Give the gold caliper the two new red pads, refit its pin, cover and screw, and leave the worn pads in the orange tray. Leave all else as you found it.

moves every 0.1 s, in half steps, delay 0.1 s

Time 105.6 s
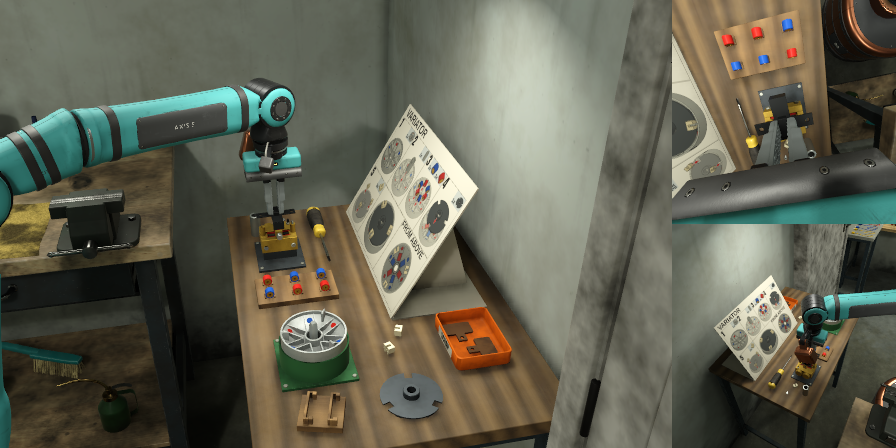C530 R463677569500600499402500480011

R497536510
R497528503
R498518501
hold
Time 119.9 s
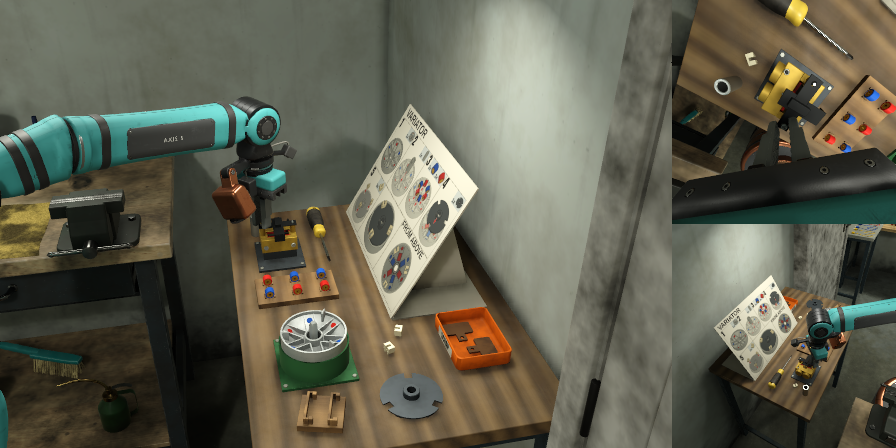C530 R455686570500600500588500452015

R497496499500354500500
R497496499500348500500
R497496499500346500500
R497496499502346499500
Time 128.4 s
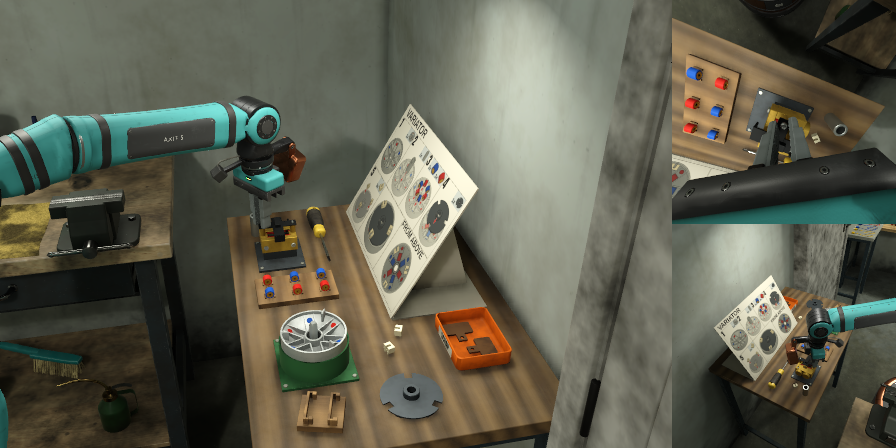C530 R455686570500600500416500555015

R497496499501348502500
R497496497501346502500
R499498498501346502500
R499498498502346499500
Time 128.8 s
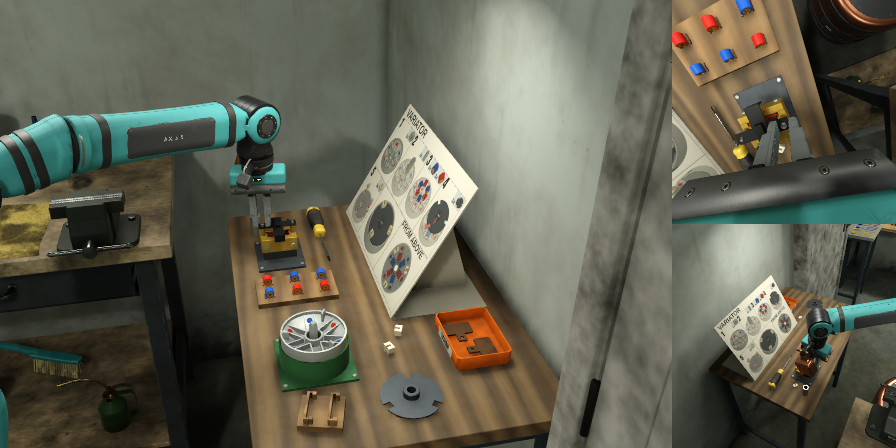C530 R455686570500600500403500475015

R499498498502346499500
R497496499500348500500
R497496499500348500500
R497498499500348500500
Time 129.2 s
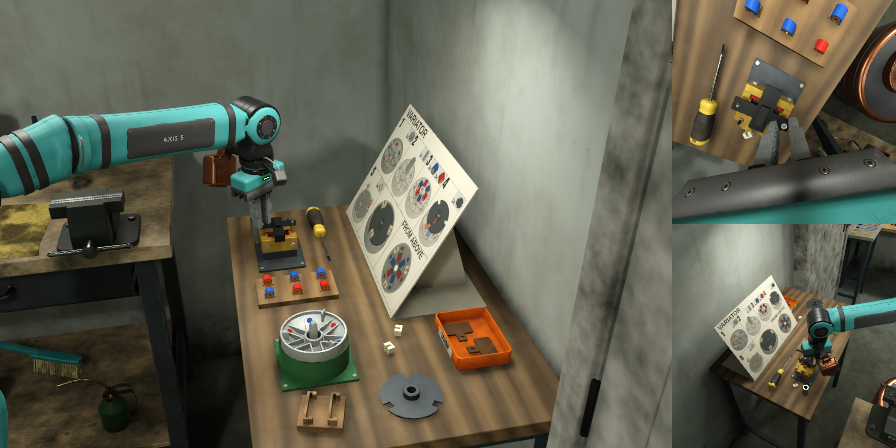C530 R455686570500600500453500412015

R497498499500346500500
R499498496500346500500
R499496498500372500500
R499496498500416500500
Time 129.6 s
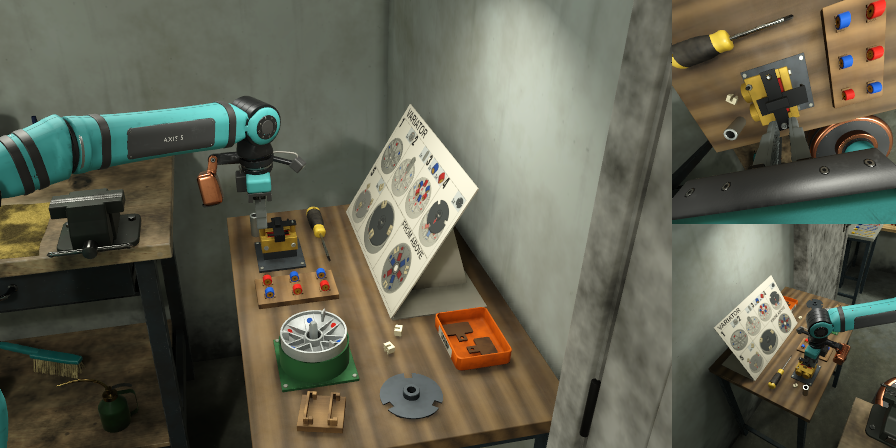C530 R455686570500600500532500405015

hold
hold
hold
hold
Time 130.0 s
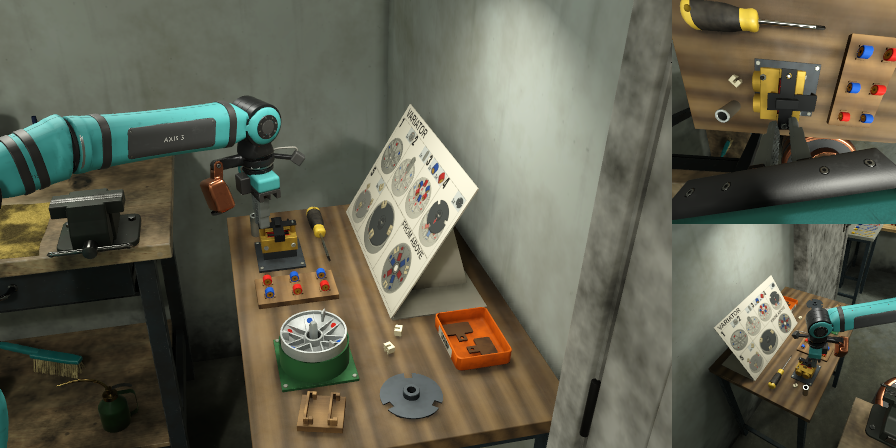C530 R455686570500600500549500413015

R497498497500500500485
hold
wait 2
R497498499500508500500
R497498499500546500500
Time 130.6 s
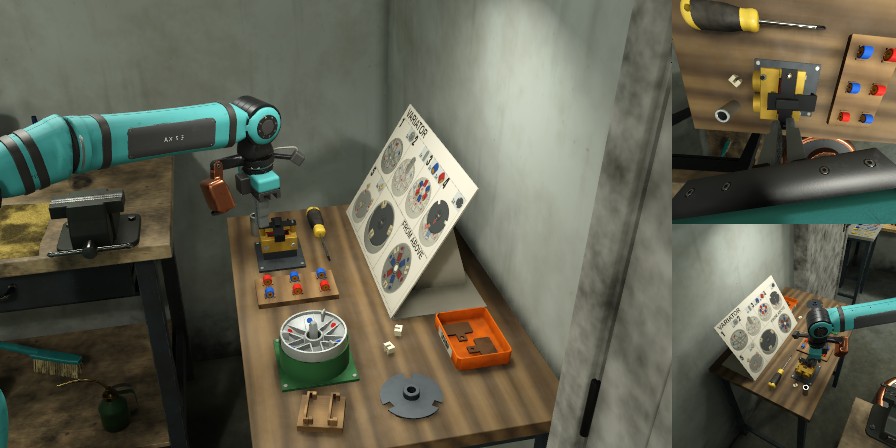C530 R455686570500600500549500413008

R497498499500592500500
R497498499500628500500
R497498499500646500500
R497498499500650500500
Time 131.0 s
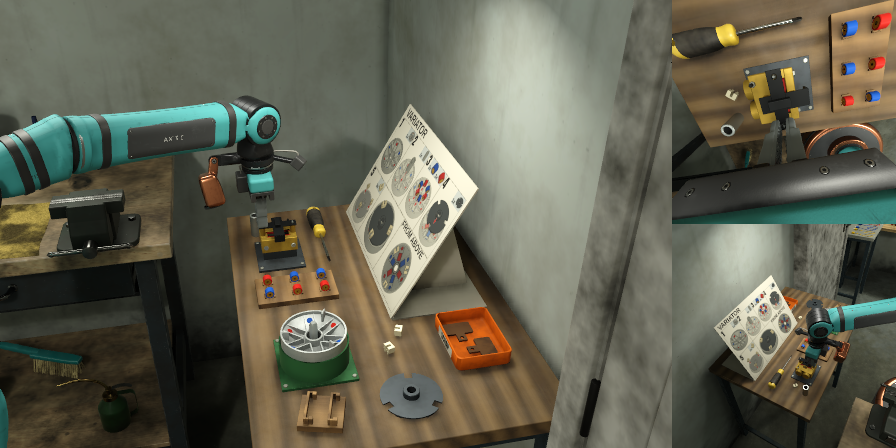C530 R455686570500600500504500400008

R497498499500652500500
R497498499500652500500
R497498499500652500500
R497498499500654500500
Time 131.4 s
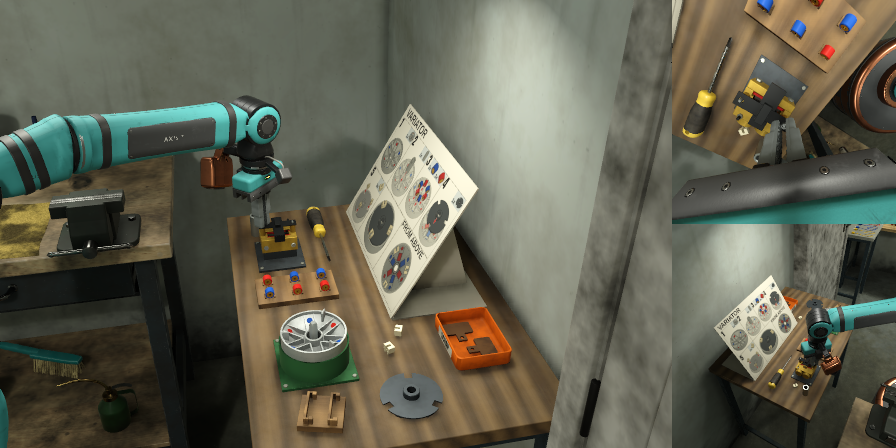C530 R455686570500600499429499429008

R497498499502654499500
R497498499502654499500
R497498499502654499500
R497498499500652500500
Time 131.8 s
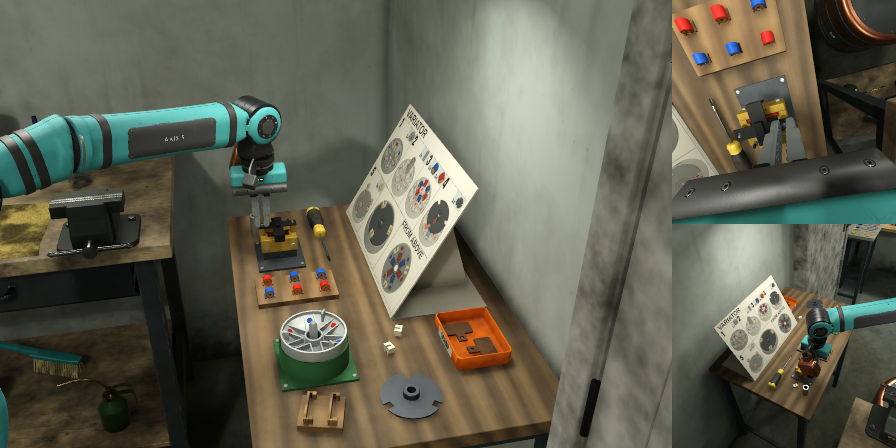C530 R455686570499600500400499505008

R497498499500652500500
R497498499499652498500
R497498499499654498500
R497498499499654498500
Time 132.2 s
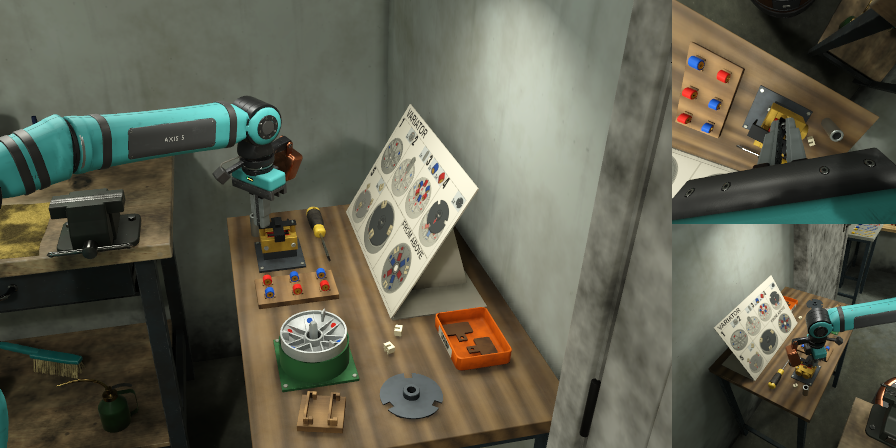C530 R455686570499600500436499577008

R499498498500654500500
R499498498500654500500
R499498498500654500500
R499498498498652501500
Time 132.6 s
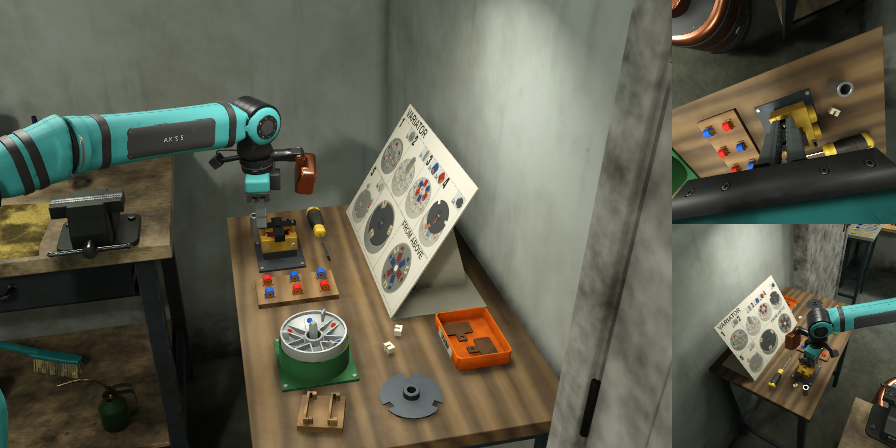C530 R454686570500600501514500599008

R499498498498652501500
R499498498498652501500
R499498498498654501500
R499498498498654501500
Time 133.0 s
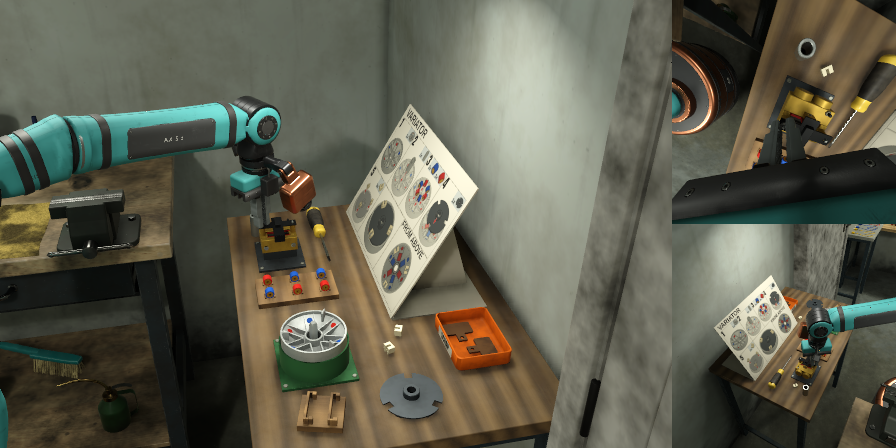C530 R455686570500600501582500557008

R497498499498654501500
R497498499498654501500
R497498499498646501510
R497498497500606500507
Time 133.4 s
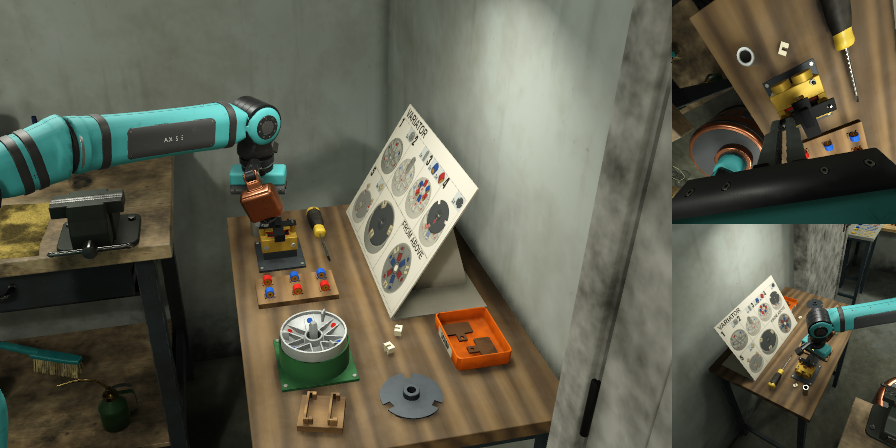C530 R455686570500600500597500477008

R499498496500562500500
R499496496500524500500
R499496498500500500500
R497496499500454500500
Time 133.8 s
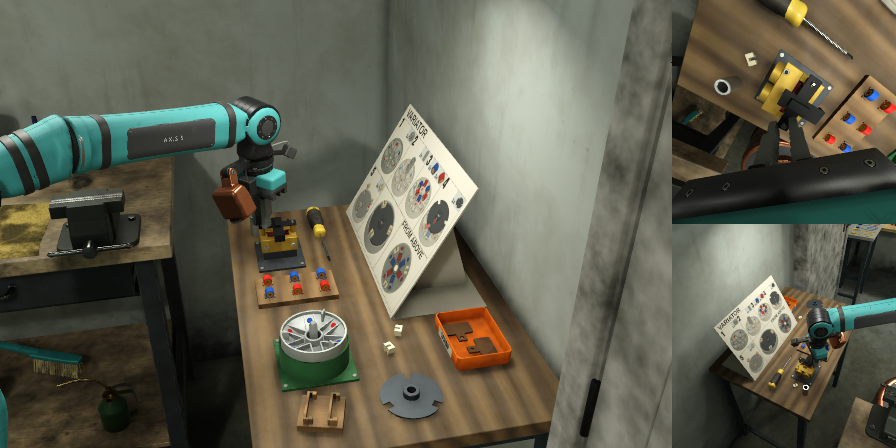C530 R455686570500600500582500443015

R497498499500408500500
R497496499500370500500
R497498499500354500500
R497496499500350500500
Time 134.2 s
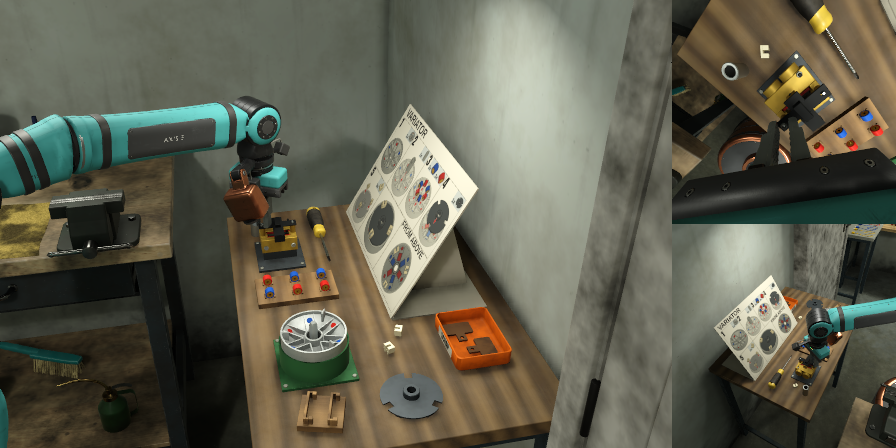C530 R455686570500600500599500487015

R497498499502348499500
R497496499502346499500
R499498498502346499500
R499496496502346499500
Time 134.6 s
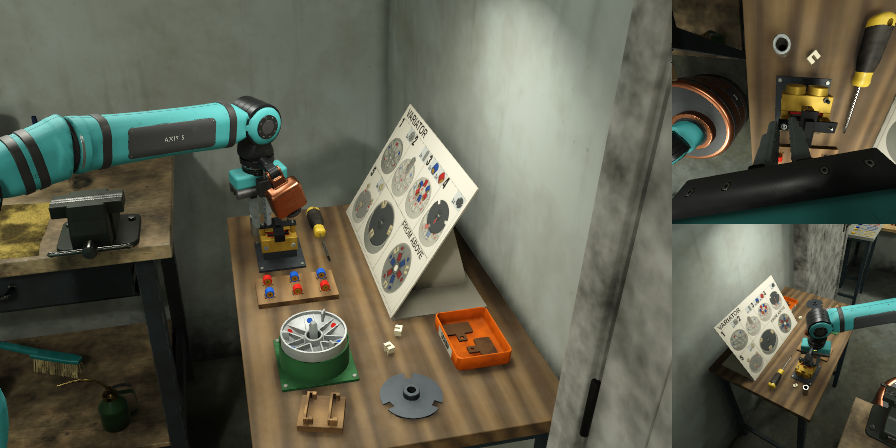C530 R455686570499600500577500564015

R499498496502348499500
R497496497502348499500
R497496499502348499500
R497496499500346500500
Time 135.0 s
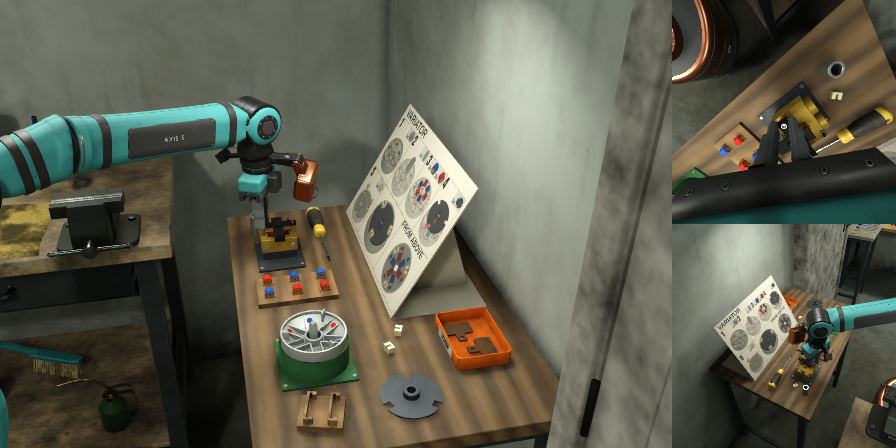C530 R455686570500600500505500600015

R499498498500346500500
R499498498500346500500
R499498498502348499500
R497496499502348499500
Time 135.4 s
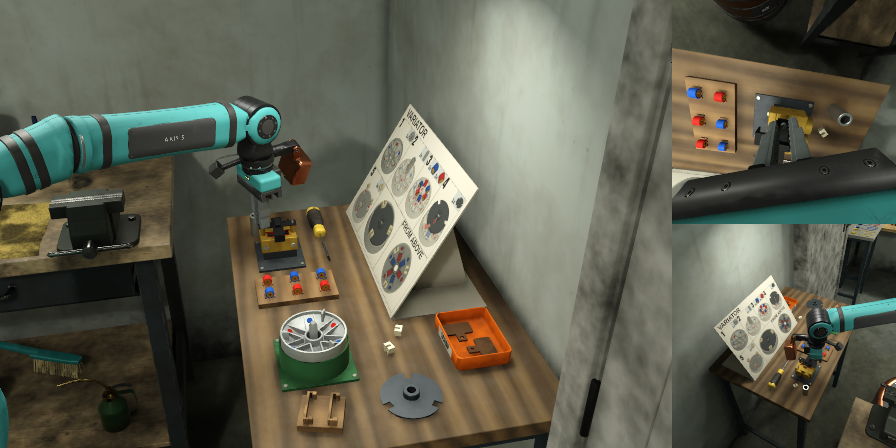C530 R455686570500600499429500571015

R497496497502346499500
R497496497500346500500
R499498498500346500500
R499498498501348502500
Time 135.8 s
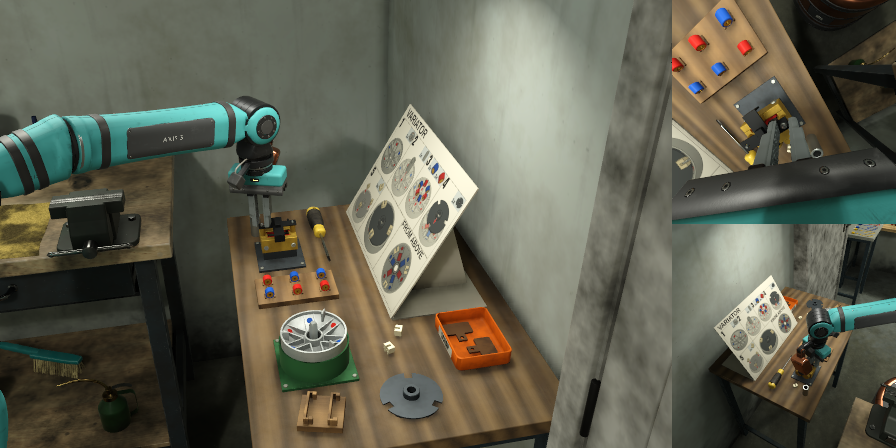C530 R454686570500600500400500495015

R499498498501348502500
R497496499501348502500
R497496499500346500500
R497496499500346500500
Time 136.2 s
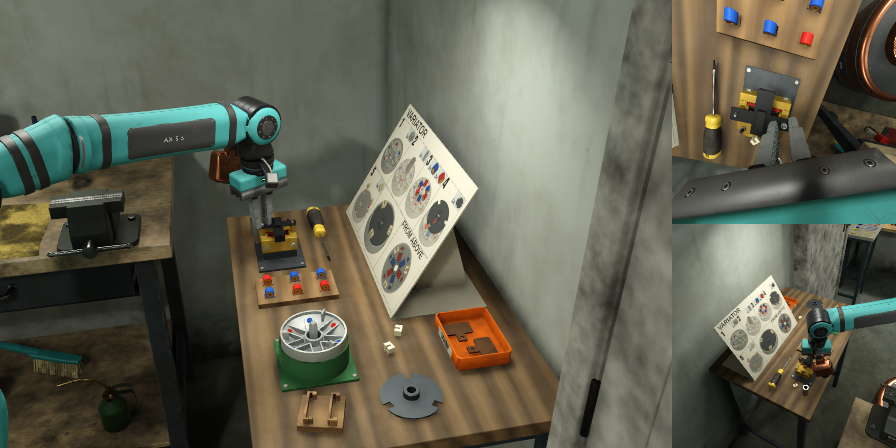C530 R455686570500600500436500423015

R497498499500346500500
R499498498500346500500
R499498498500354500500
R499498498500394500500
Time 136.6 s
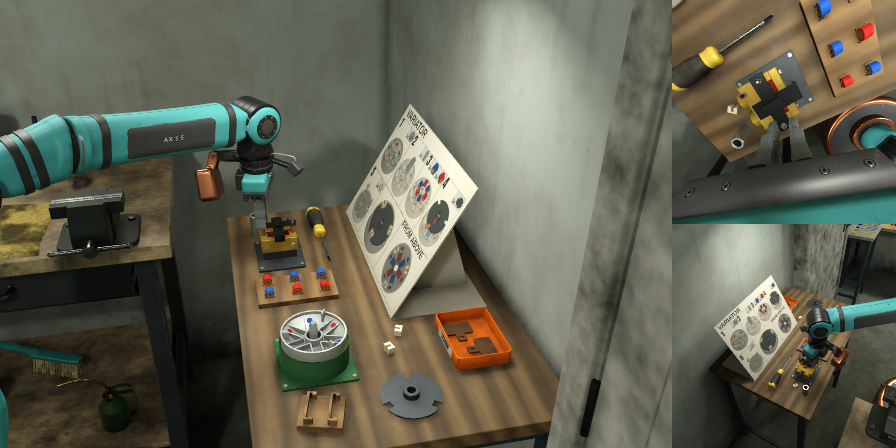C530 R455686570500600500514500401015

R497496499500438500500
hold
hold
hold
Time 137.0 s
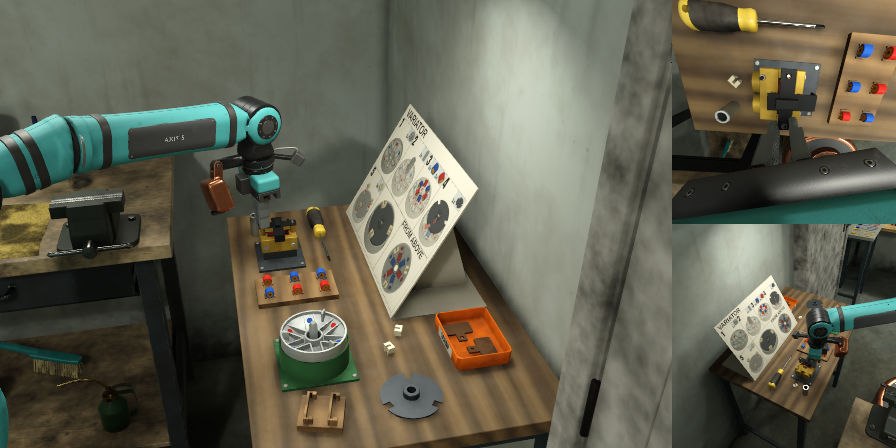C530 R455686570500600500549500413015

hold
R499498496500500500485
hold
hold
hold
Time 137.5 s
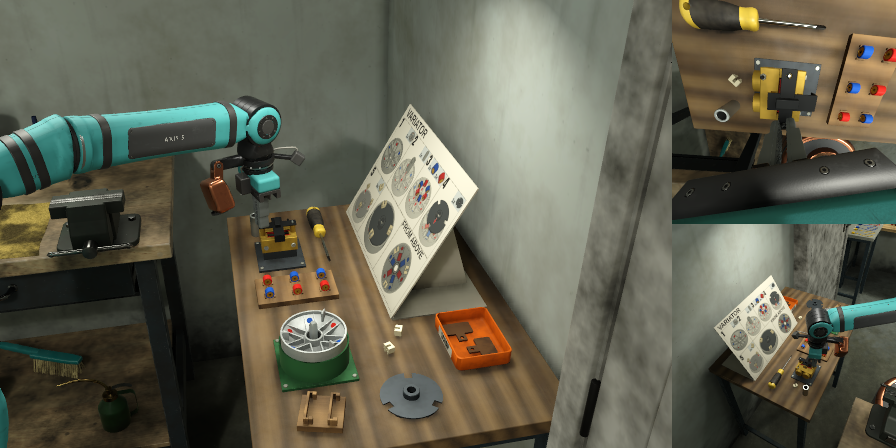C530 R455686570500600500549500413008

R497498499500526500500
R497498499500570500500
R497498499500612500500
R497498499500638500500
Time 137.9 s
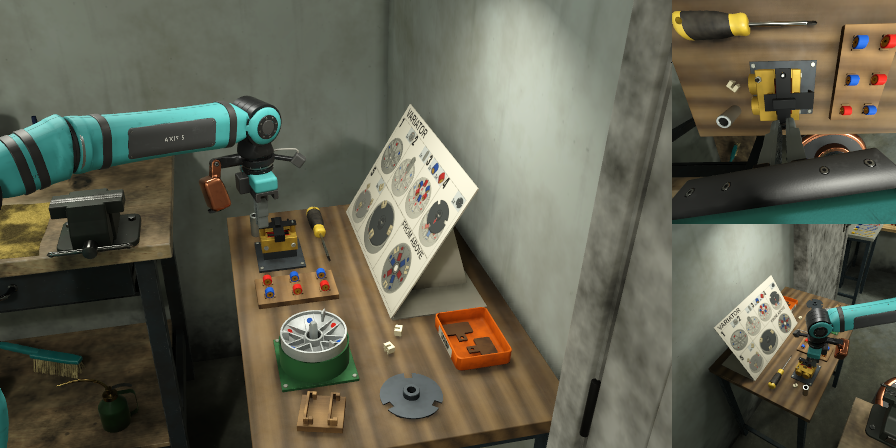C530 R455686570500600500523500403008

R497498499500648500500
R497498499500652500500
R497498499500654500500
R497498499500654500500
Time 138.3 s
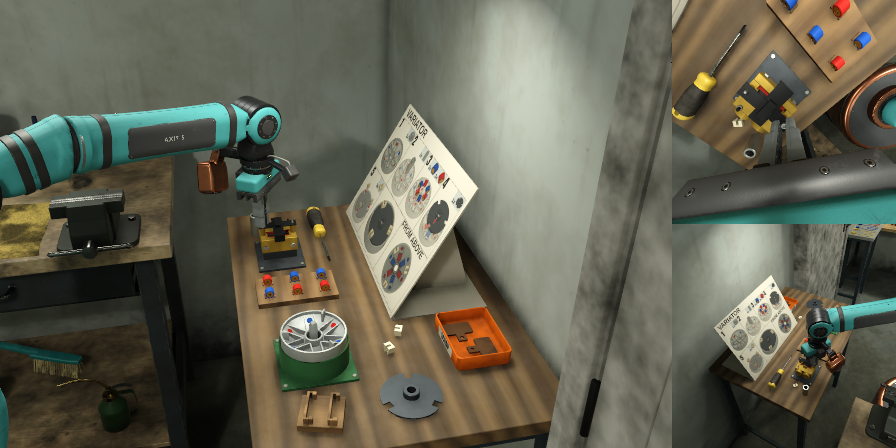C530 R455686570499600500445499416008

R497498499500654500500
R497498499500652500500
R497498499499652498500
R497498499499652498500
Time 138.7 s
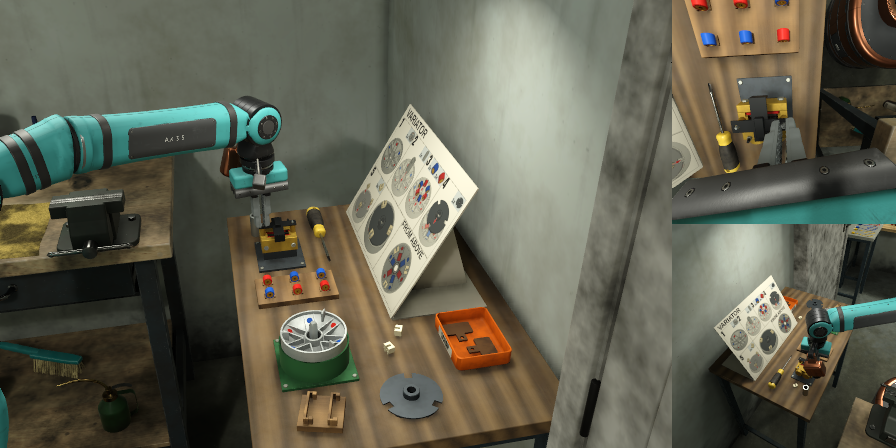C530 R455686570499600500401499484008

R497498499499654498500
R497498499499654498500
R497498499499654498500
R497498499499654498500
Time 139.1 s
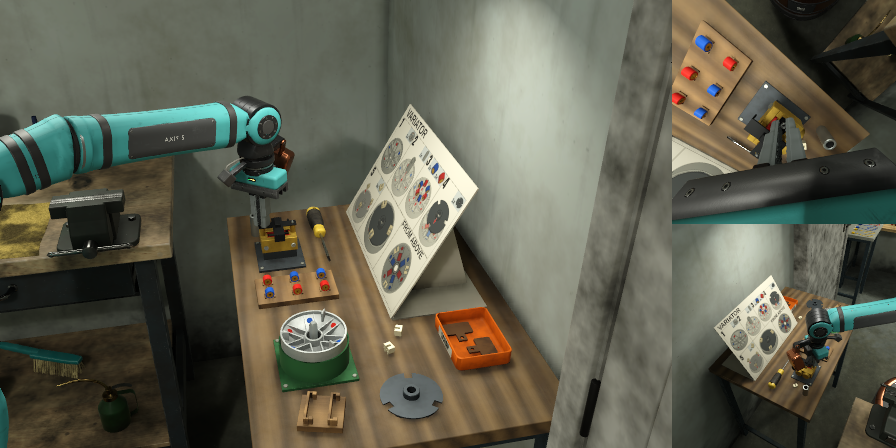C530 R455686570499600500422500562008

R497498499499654498500
R497498499500652500500
R497498499500652500500
R497498499500652500500
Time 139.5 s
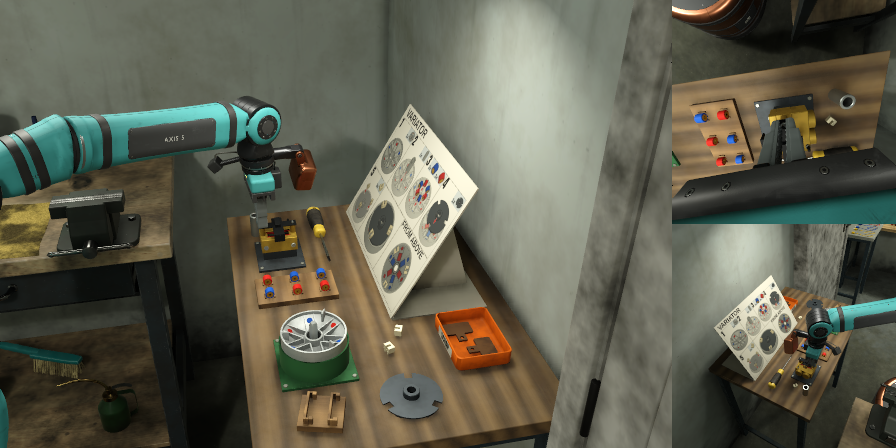C530 R455686570499600500493500600008

R497498499499654498500
R497498499499654498500
R497498499500654500500
R497498499500652500500
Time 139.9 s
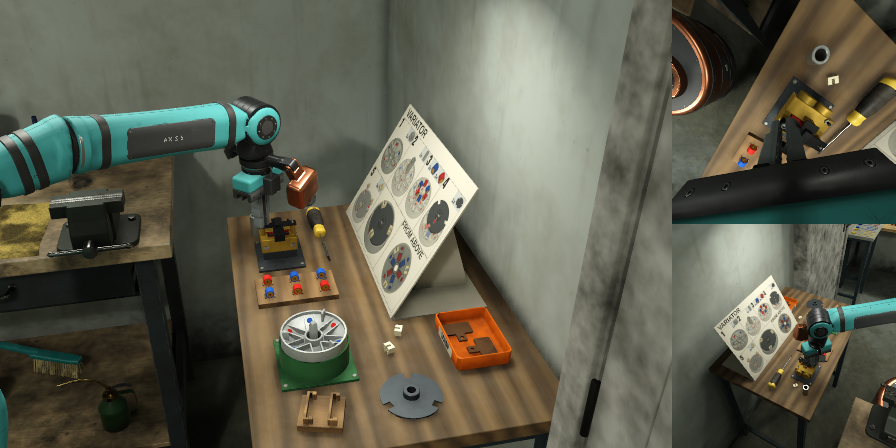C530 R455686570500600500569500572008

R497498499500652500500
R497498499498652501500
R497498499498654501500
R497498499501654502500
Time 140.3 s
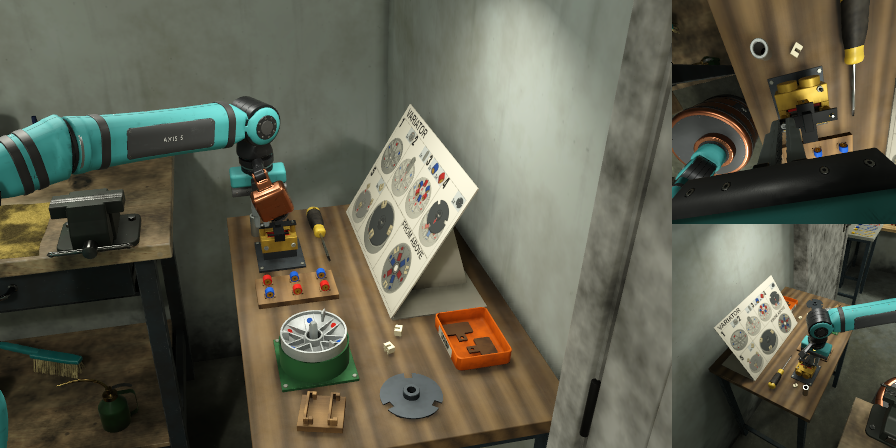C530 R455686570500600500600500498008

R497498499501630502510
R497498499501584502507
hold
R499496498500514500500
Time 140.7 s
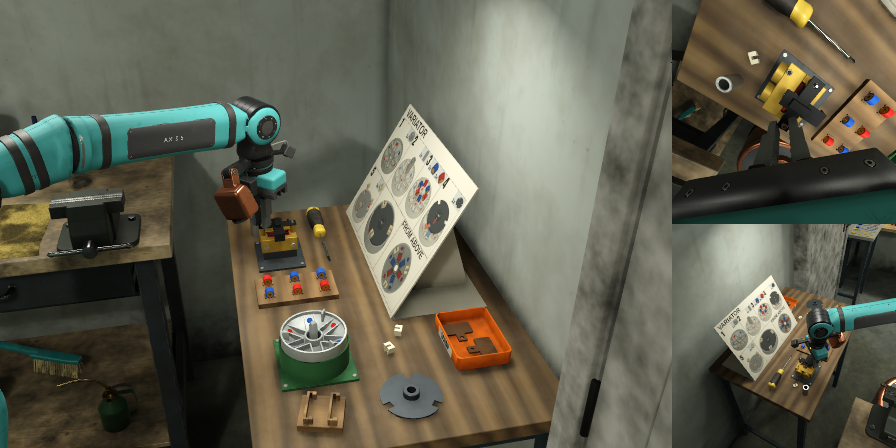C530 R454686571500600500583500445015

R499496496500480500500
R499496496500436500500
R497496497500394500500
R497498499502368499500
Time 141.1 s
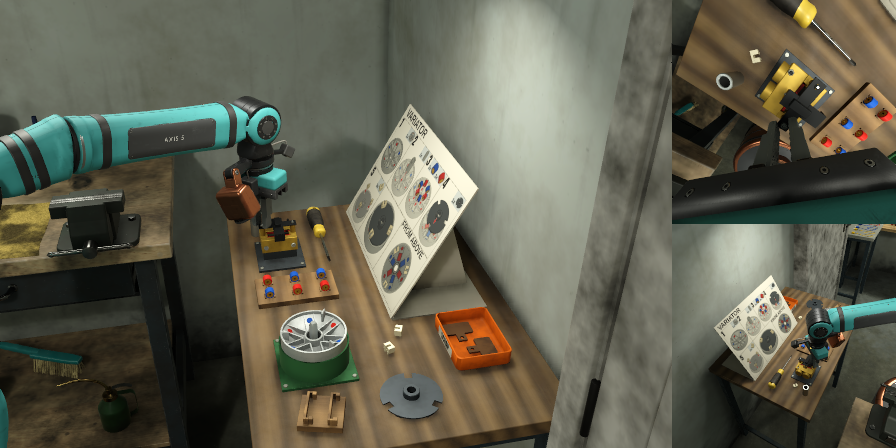C530 R455686570499600500594500466015

R497498499502358499500
R499498498502356499500
R499496498500354500500
R499496498500354500500
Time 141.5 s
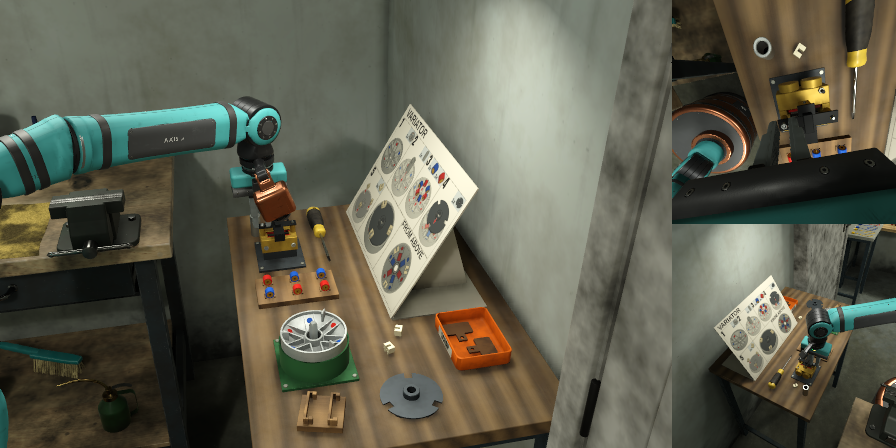C530 R455686570499600500591501541015

R497496499502354499500
R497496499502356499500
R497496497502356499500
R497498497502356499500
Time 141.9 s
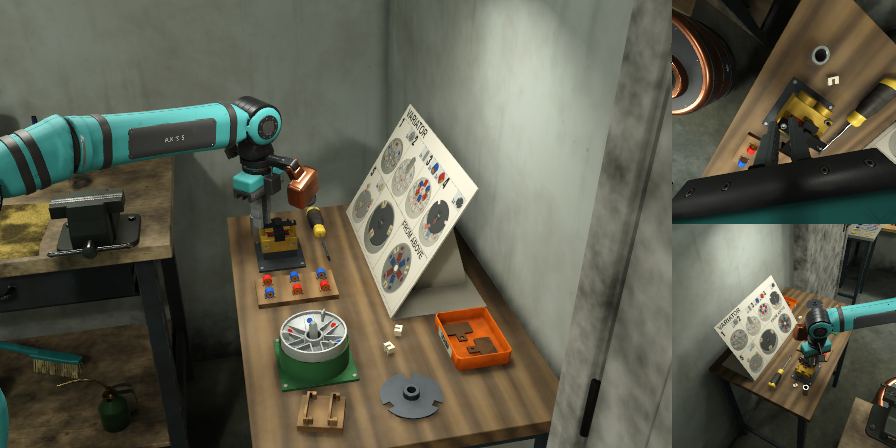C530 R455686570499600500535500594015

R497498497502354499500
R499498498502354499500
R499496498502354499500
R499496498500356500500
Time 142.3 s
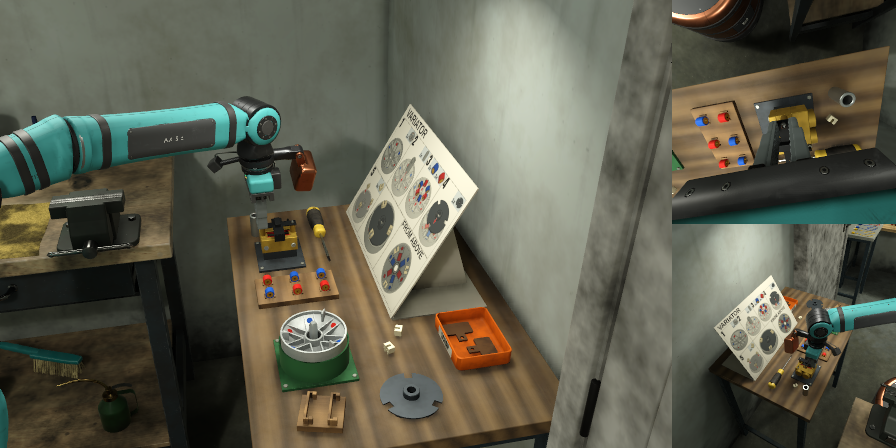C530 R455686570500600500458500591015

R497496499500356500500
R497498499500356500500
R497498499502354499500
R499498498503354501500
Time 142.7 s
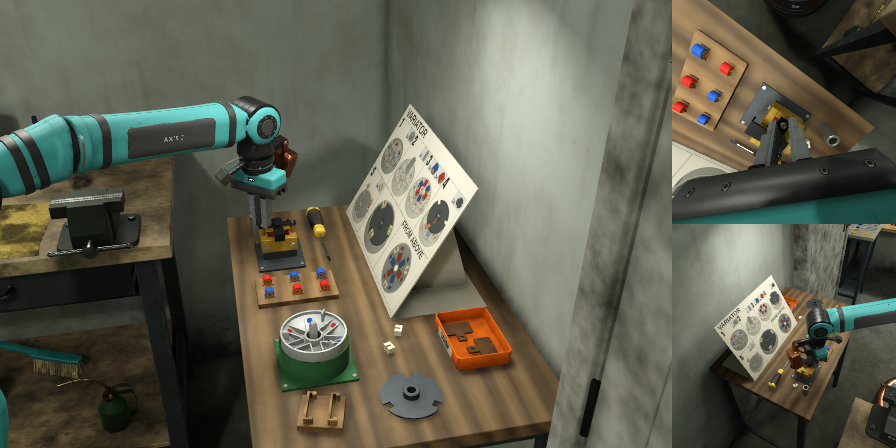C530 R455686570500600500406500535015

R499496496501354502500
R499496498500356500500
R497498499500356500500
R497498499500356500500
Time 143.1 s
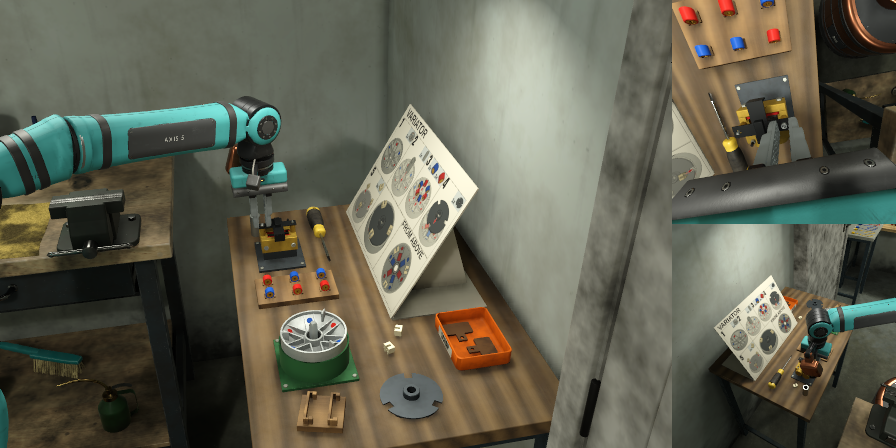C530 R455686570500600500409500458015

R497498499500378500500
R499496498500420500500
hold
hold
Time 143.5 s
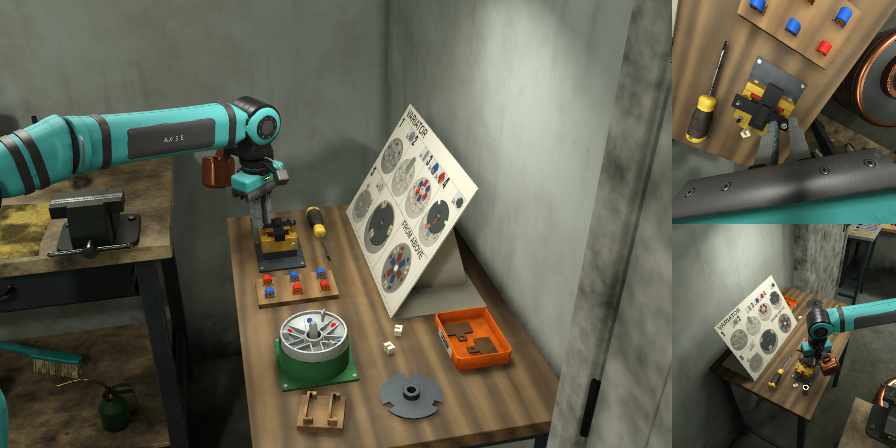C530 R455686570500600500443500418015

hold
hold
R497498497500500500485
hold
hold
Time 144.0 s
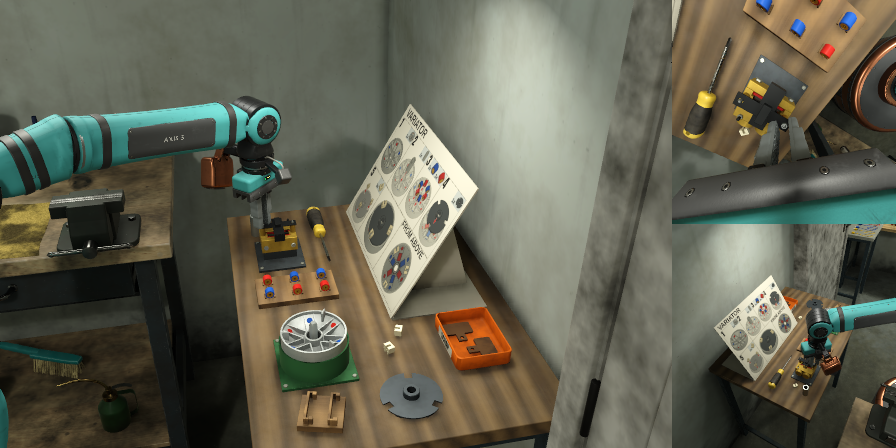C530 R455686570500600500444500417008

R497498499
R497498499500506500500
R497498499500540500500
R497498499500580500500
R497498499500612500500
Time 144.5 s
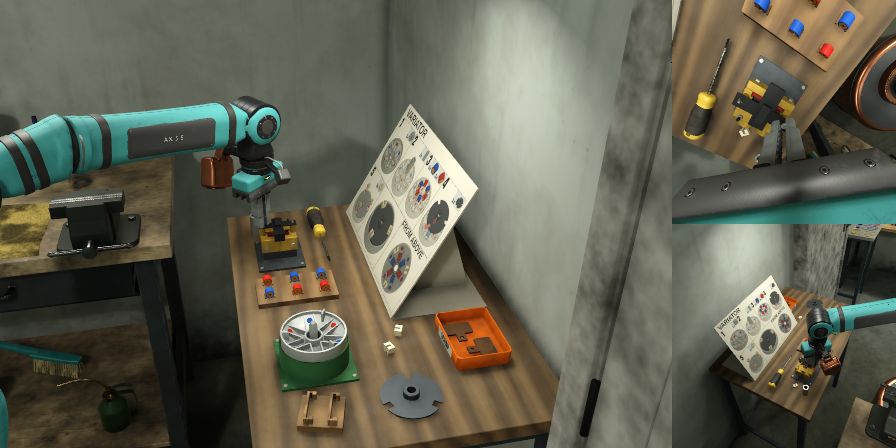C530 R455686570500600500437500422008

R497498499500628500500
R497498499500632500500
R497498499500634500500
R497498499502634499500
